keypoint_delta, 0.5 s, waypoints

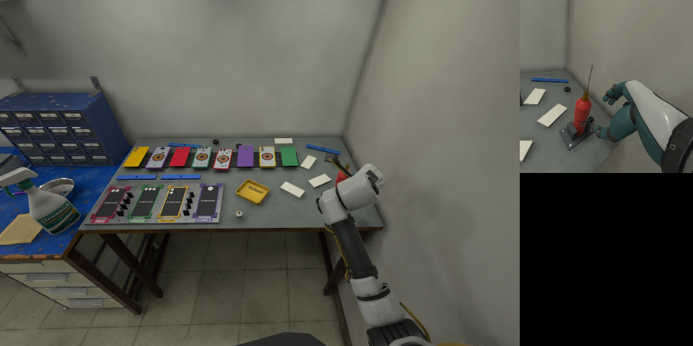R 303 509 500, 2 87 49, 79 -31 52, 53, tips 15 13 124, 24 81 125, 6 81 125, -10 40 66, -22 39 60. Base. Head -13 42. Camera 682, 0 69 73, 100 0 0

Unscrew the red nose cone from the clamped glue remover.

R534491540438468522469514493t500500500i500500500m500500500r500500500l500500500 B500500500
